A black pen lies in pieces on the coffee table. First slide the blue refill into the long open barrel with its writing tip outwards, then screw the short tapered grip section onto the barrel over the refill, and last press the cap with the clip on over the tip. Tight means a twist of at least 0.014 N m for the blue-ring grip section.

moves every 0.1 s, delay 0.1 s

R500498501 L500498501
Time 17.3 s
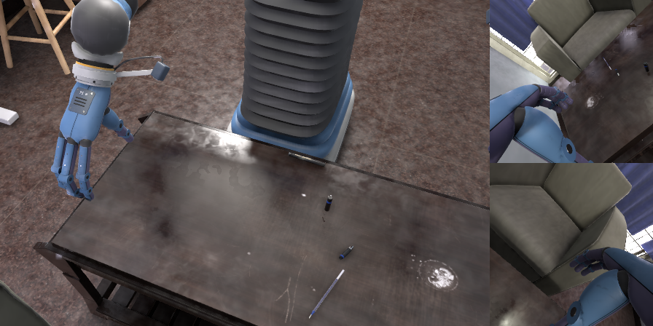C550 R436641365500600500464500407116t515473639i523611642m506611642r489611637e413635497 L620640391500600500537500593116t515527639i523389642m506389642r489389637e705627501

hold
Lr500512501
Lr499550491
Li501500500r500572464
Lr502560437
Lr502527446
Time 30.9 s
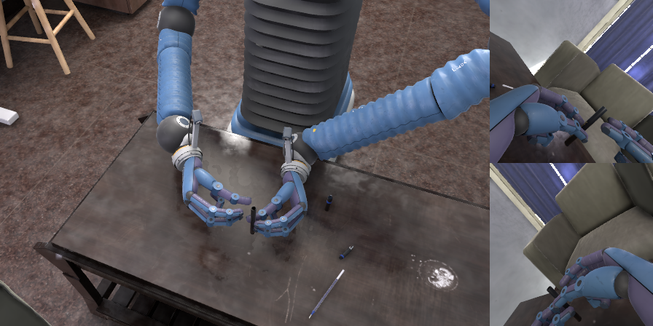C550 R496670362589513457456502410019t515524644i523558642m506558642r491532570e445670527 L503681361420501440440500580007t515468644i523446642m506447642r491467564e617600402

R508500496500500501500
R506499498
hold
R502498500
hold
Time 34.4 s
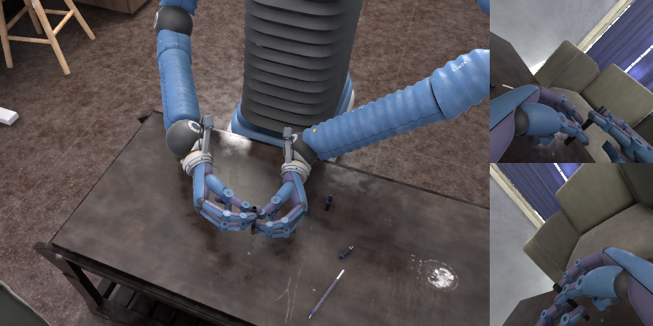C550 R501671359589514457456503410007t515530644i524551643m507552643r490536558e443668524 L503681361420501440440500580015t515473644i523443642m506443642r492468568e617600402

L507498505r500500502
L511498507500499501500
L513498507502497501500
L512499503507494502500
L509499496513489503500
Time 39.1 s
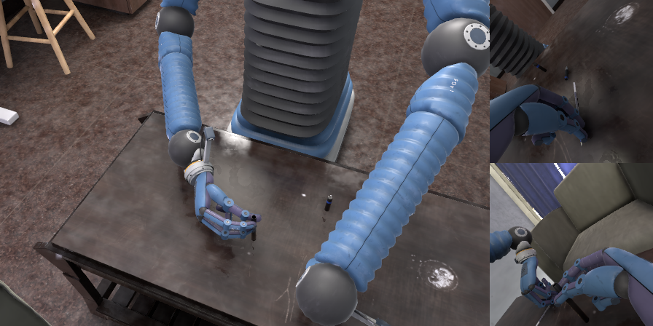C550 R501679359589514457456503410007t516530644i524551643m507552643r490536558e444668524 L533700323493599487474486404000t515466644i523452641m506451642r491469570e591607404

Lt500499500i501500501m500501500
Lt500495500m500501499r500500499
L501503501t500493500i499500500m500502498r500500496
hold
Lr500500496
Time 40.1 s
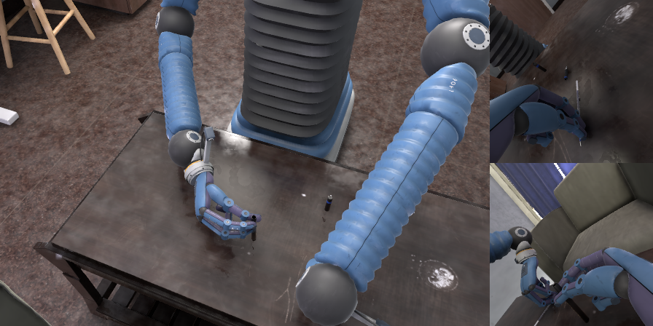C550 R501679359589514457456503410007t516530644i524551643m507552643r490536558e444668524 L533701323493599487474485404000t515465643i523454641m506452642r491467563e591607404

L500495501
L500493501
L500487502t500492499i500502499m500505497r500500499e501494497
L500480502t500491499r499499498e505492496
L500475501e505492496
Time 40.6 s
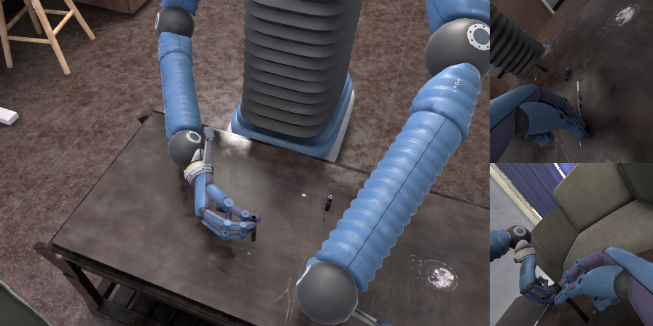C550 R501679359589514457456503410007t516530644i524551643m507552643r490536558e444669524 L533698323493599487474485404000t515463643i523453642m507452643r491466561e593606403

L500475501e503493498
L500479501t500493500m499505498e501494498
hold
Lr500501501
hold
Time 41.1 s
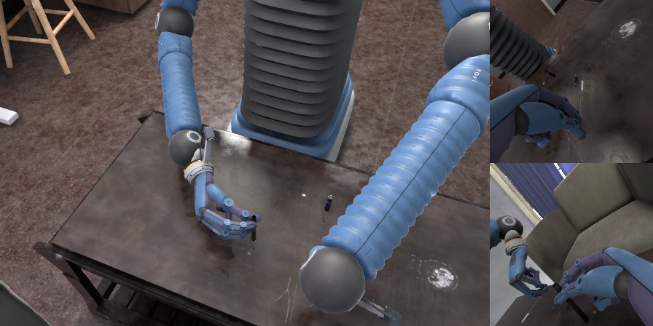C550 R501679359589514457456503410007t516530644i524551643m507552643r490536558e444669524 L533689323493599486474485404000t515463644i524453641m506452643r490465559e598603402

hold
L498494505497500502500
L495490509494499505500
L492482516489498510500
L488476522485496515500
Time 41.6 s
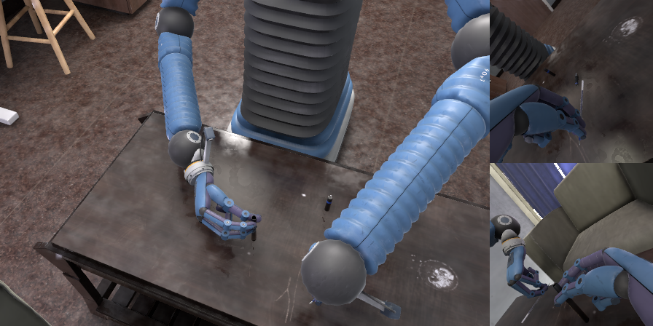C550 R501679359589514457456503410007t516530644i524551643m507552643r490536558e444669524 L532687325490598483475481405000t515463644i524453641m506452643r491465560e604603402

L486471528482496518500
L484469530480496520500
L483469531479496521500
L483470530479495521500
L482470530479495521500e543509521
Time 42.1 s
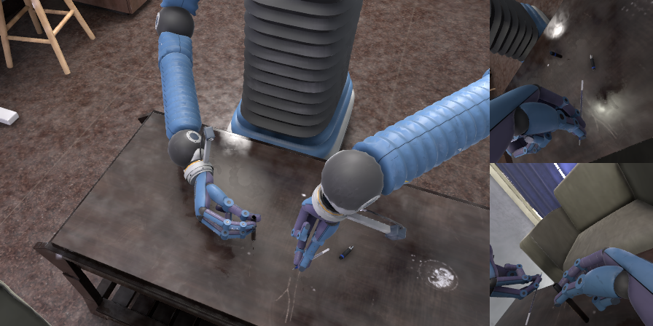C550 R501679359589514457456503410007t516530644i524551643m507552643r490536558e444669524 L523673336465580451493446416000t515463644i524453641m506452643r491465560e637608410

R499498501 L481470530479496521500
L481470529479496521500
L481472529479496521500
L480472529478496520500
L480473528478496520500
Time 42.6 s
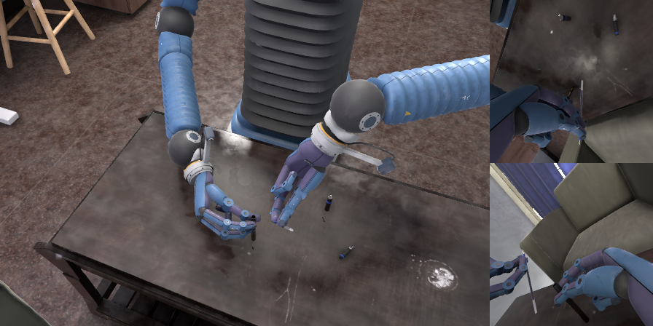C550 R501679359589514457456503410007t516530644i524551643m507552643r490536558e444669524 L513656349449540424525422443000t515463644i524453641m506452643r491465560e655614421

L481475526480496519500
L484479523483497516500e497541531
R500498501498500500500 L489488516487498512500e495534526
R499498502497500500500 L493498510492498507500
R498499502496500501500 L497505504496499503500
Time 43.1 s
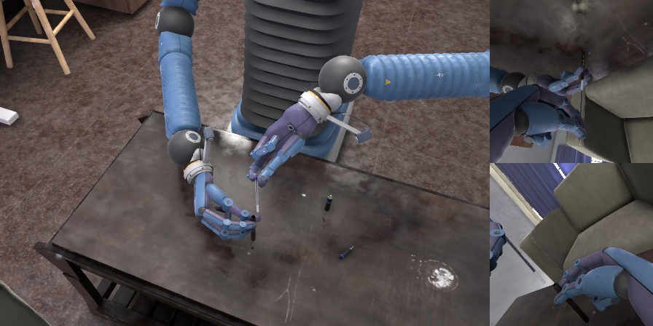C550 R500679359589514457456502410007t516530644i524551643m507552643r490536558e445669524 L504643360448498414551419471000t515463644i524453641m506452643r491465560e657630435

R497497502496500501500 L498506501
L499504500
L499501501
hold
hold
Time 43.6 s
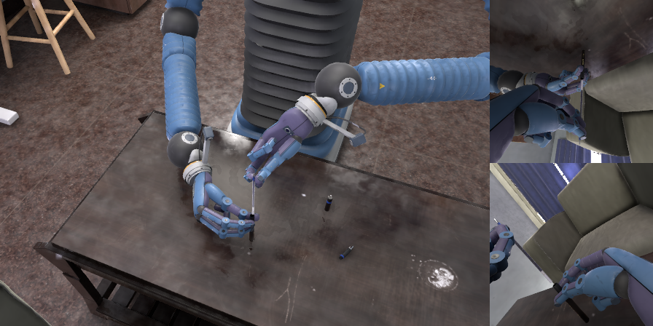C550 R500679360589513456456497410007t516530644i524551643m507552643r490536558e447670525 L503645361449494414553420474000t515463644i524453641m506452643r491465560e656634438

hold
L499500501
L498502501
L499502501
L499501501
R500498501 L500501501
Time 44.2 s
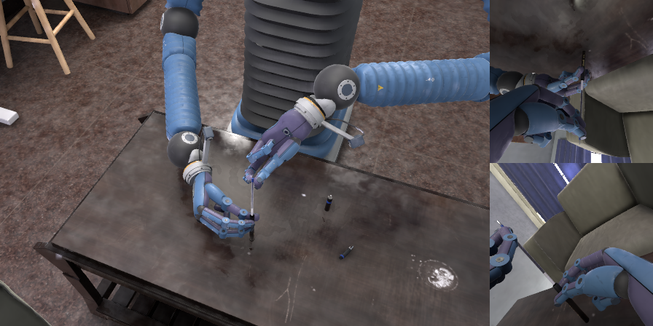C550 R500679360589513456456497410007t516530644i524551643m507552643r490536558e447670525 L503647361449494414553420474000t515463644i524453641m506452643r491465560e655635438

L500502501
L500501500
hold
hold
hold
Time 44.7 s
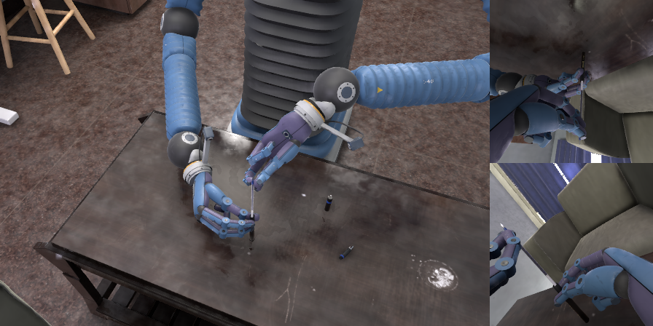C550 R500679360589513456456497410007t516530644i524551643m507552643r490536558e447670525 L503648361449494414553420474000t515463644i524453641m506452643r491465560e655635438

L500501501
L500503501
L500507502
L500510502
L500518502499500500500
L500524502
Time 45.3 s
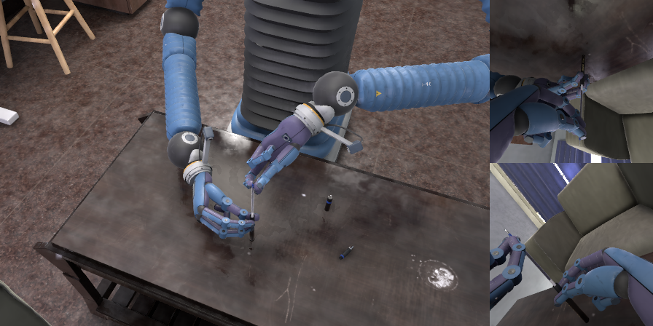C550 R500679360589513456456497410007t516530644i524551643m507552643r490536558e447670525 L503651361449494414553420474000t515463644i524453641m506452643r491465560e655636439

Rt501518499i497490495 L500531502499500500500
L500532501
L499526502e494514512
L500515501
L500506501
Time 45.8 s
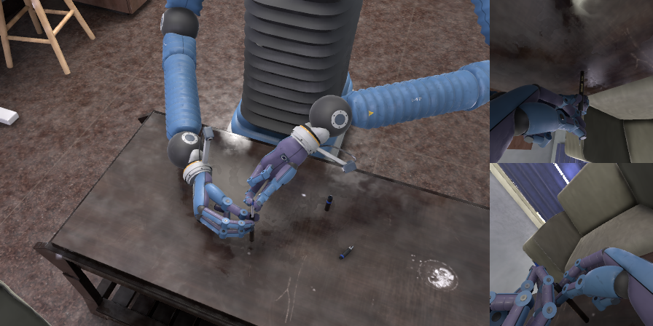C550 R500679360589513456456497410007t515530644i523551642m507552643r490536558e447670525 L503666361449493414554419475000t515463644i524453641m506452643r491465560e654643445

hold
hold
Lt500494499r501500501
Lt500497500i500501500m500502498r501501503
Lt500502500i500498500m500499499r500502506
Lt499506500i500496500m500496499r500503509
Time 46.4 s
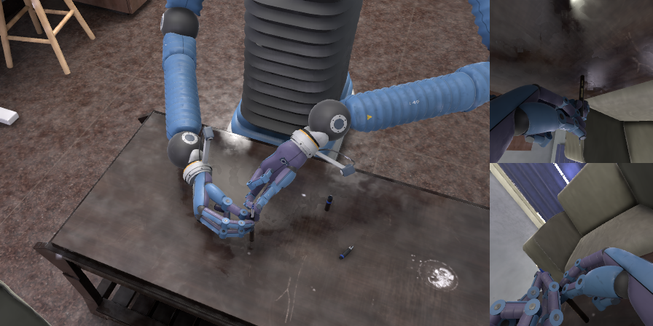C550 R500679360589513456456497410007t515530644i523551642m507552643r490536558e447670525 L503668362449493414554419475000t515463644i524452642m506452643r491466561e653644446

Lt499506500r500501507
Lt499505500i500497501m500497500r500501504
Lt500502500i500498501
Li500498501
hold
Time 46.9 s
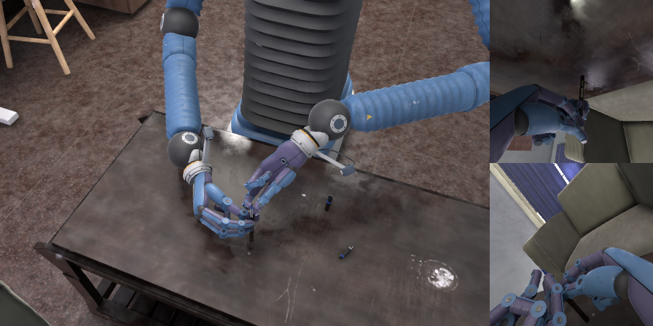C550 R500679360589513456456497410007t515530644i523551642m507552643r490536558e447670525 L503668362449493414553419475006t515469644i524449642m506447643r491469570e653644446

Lm501501499
Lm501502499
hold
L500498503t500504501i500494501m500499499
L502496506t500506501i500491501m500496499
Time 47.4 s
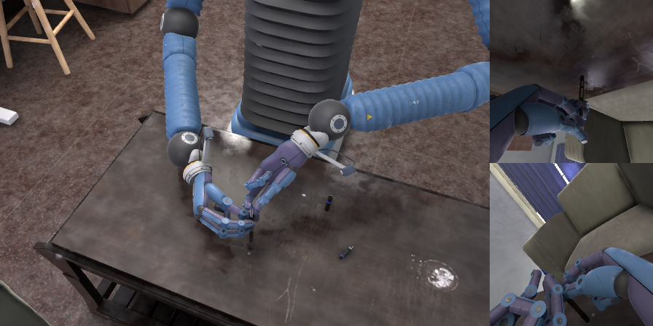C550 R500679360589513456456497410007t515530644i523551642m507552643r490536558e447670525 L503668362449493414553419475006t515469644i523449642m507446643r491469571e653644446

L506495509t500505500i501490501m499496498
L509495511502499500500i500497500m499498500
L513497510507498498500i500502500
L516500504513496497500i500503499
L520503498520494495500
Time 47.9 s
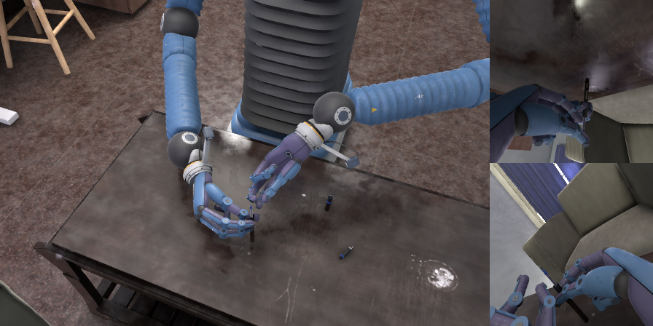C550 R500679360589513456456497410007t515530644i523551642m507552643r490536558e447670525 L507667366450498413553420472018t515474644i524441643m506442642r491469571e657642447

R500501501 L523506494526492494500
R500503501 L526506492529491493500
R500506501 L527507492530491493500e503477480
R500506500500500501500 L527506491530491493500
R500505501 L527507490530491493500
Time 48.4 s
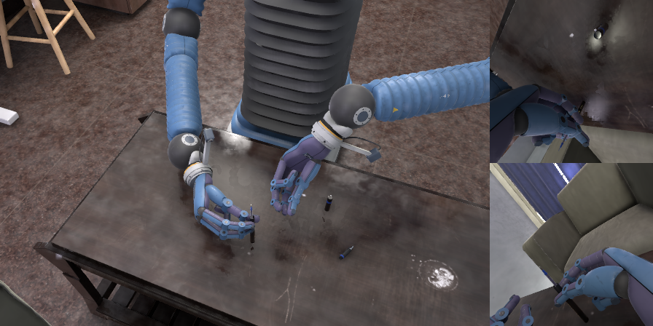C550 R500681360589512456456497410007t515530644i523551642m507552643r490536558e449670525 L520674363464541416552433446017t515474644i524442642m506442642r491469571e662629437

R500501501 L527507489530491493500
L527508489530491494500
L527508489530491494500
L526508489530491493500
L526509488530491493500
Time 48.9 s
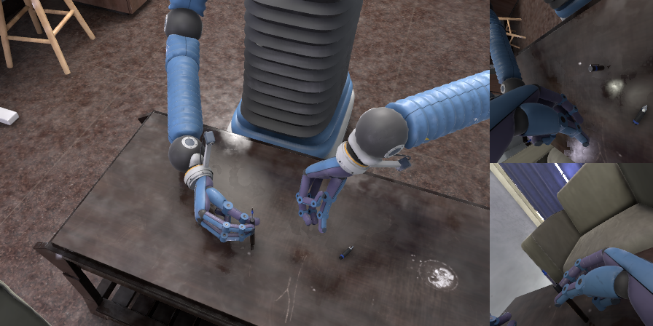C550 R500683360589513456456497410007t515530644i523551642m507552643r490536558e450671525 L536681359483582445556463426017t515474644i524442642m506442642r491469571e660622430

Ri499491496 L527510487530491493500
L525510488527492493500
L521509491523493494500
L516511494517495496500
L509514497509497497500
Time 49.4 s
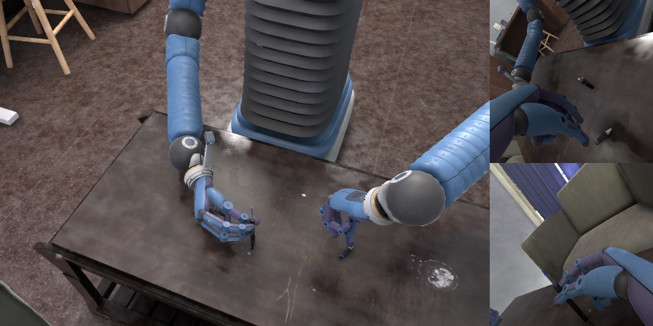C550 R500683360589513456456497410007t515530644i524551642m507552643r490536558e450671525 L550688356498600491565495424017t515474644i524442642m506442642r491469571e651621424

L504515499504498498500
L501511500
L500506501
L500502501
hold
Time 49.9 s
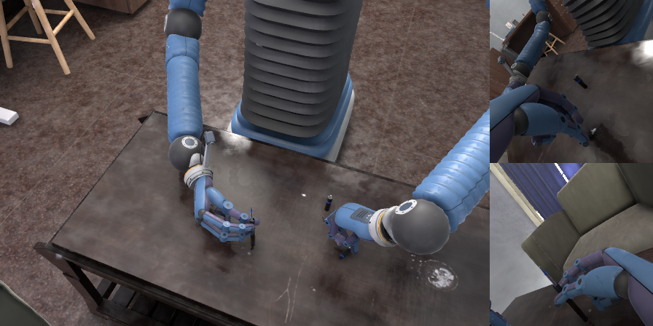C550 R500683360589513456456497410007t515530644i524551642m507552643r490536558e450671525 L553695355500600501567500426017t515474644i524442642m506442642r491469571e647623423

hold
hold
Rt503518499m499490495 L499504498500501500500
L499510497
L499511498
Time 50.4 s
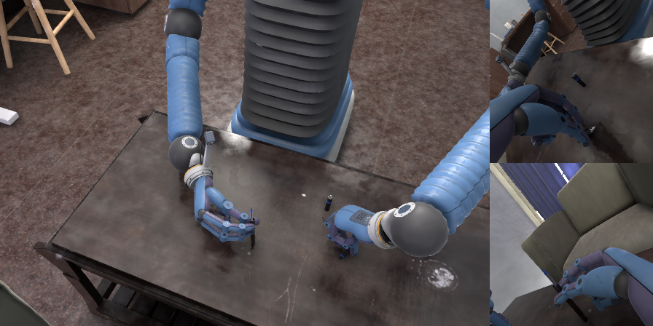C550 R500683360589513456456497410007t516530645i524551642m506551643r490536558e450671525 L553697354500600500567500426017t515474644i524442642m506442642r491469571e646624423

L500507500
hold
hold
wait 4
L499498501
hold
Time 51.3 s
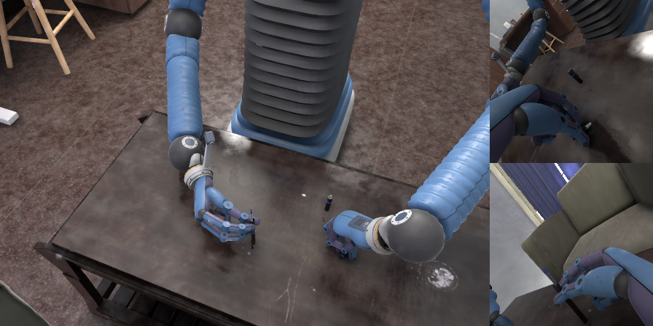C550 R500683360589513456456497410007t516530645i525552642m506551643r490536558e450671525 L553700354500600500567500426017t515474644i524442642m506442642r491469571e644625423

hold
hold
hold
L500499500
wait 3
L500500501t500496500i500503500m500503500
L500501501t500495499i500504500m500505500
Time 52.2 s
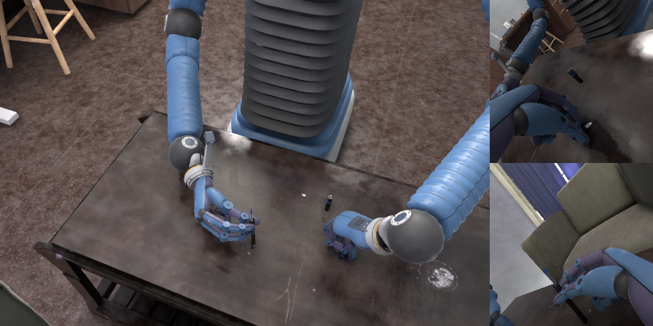C550 R500683360589513456456497410007t516530645i525552642m506551643r490536558e450671525 L552700354500600500567500425016t515474644i524442642m506442642r491469571e644625423

L499501501i500504500m500505500
Rt501518498m500491495 Lt500495499i500504500m500505500
Lt500499500i500504500m500505500
Lt500498500i499500500m500501499
Lt500496500i499500500r500499497
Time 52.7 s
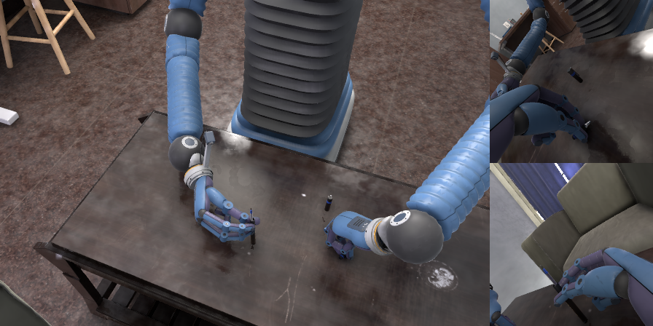C550 R500683360589513456456497410007t516530644i524551642m507551643r490536558e450671525 L552700354500600500567500425005t515468644i524447642m506448643r491469571e644625423

Lt500495500r500500496
Lt500495500i500501500m500501500r500500496
L500499501r500499497
L500498501
L500496501
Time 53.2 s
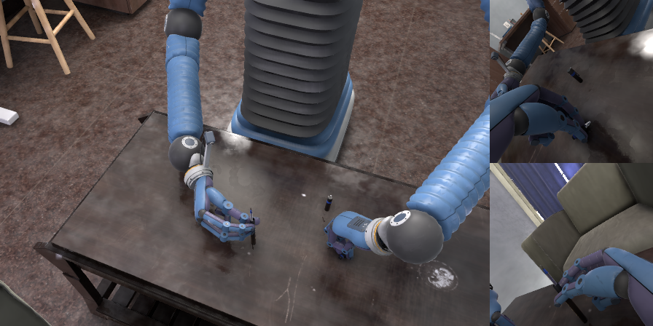C550 R500683360589513456456497410007t516530644i525551642m507551643r490536558e450671525 L552700354500600500567500425006t515468644i523447642m506447642r491468566e644625423

L500494501m500502499r500499499
L500488501
L499481501i500502499r500500499
L496477500504497500500
L491480500509493500500
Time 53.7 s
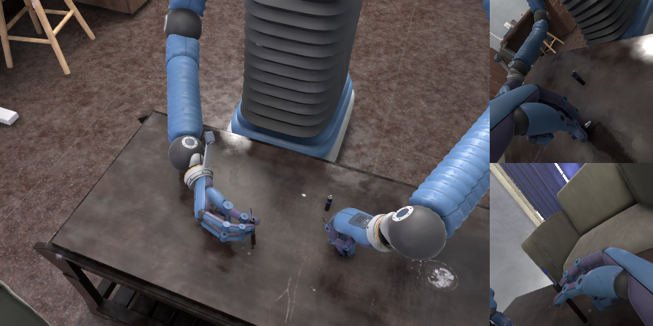C550 R500683360589513456456497410007t516530644i525551642m507551643r490536558e450671525 L552696354500600500567500425005t515467644i524447642m506448642r491467564e645624423

L486483499514489501500e481500492
L482483498519485501500e475502491
L480482497521483501500e472504492
R499498501 L478484499522482501500e472506495
L479484499522482501500e475506497
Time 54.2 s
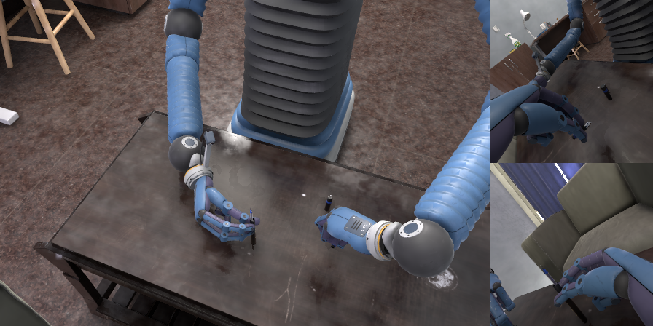C550 R500683360589513456456497410007t516530644i525551642m507551643r490536558e450671525 L545687354496596527581519444005t515467644i524447642m506448642r491467564e637624420

R500498501 L479484499523482502500e477507498
L479484499523482502500
L480485500522482501500
L480484501522482501500
L481485501522482501500
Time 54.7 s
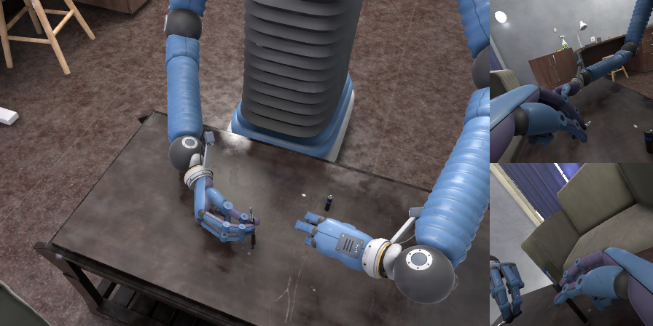C550 R500683360589513456456497410007t516530644i525551642m507551643r490536558e450671525 L533679355479578559592536485005t515467644i524447642m506448642r491467564e627628419

L480485501522482501500
L480486501522482502500
L480487502523482502500
L481486503523482501500e504515514
L481485503522482501500e508514515
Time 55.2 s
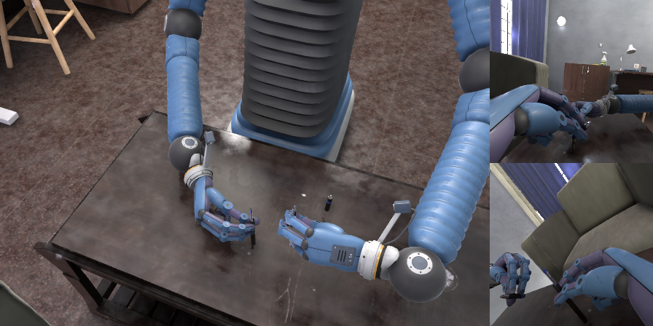C550 R500683360589513456456497410007t516530644i525551642m507551643r490536558e450671525 L521670356455548575589536530005t515467644i524447642m506448642r491467564e626635425

L481485503522482501500
L480486504522482502500
L480486505523482502500
L481486505522482501500
L482487505519484501500
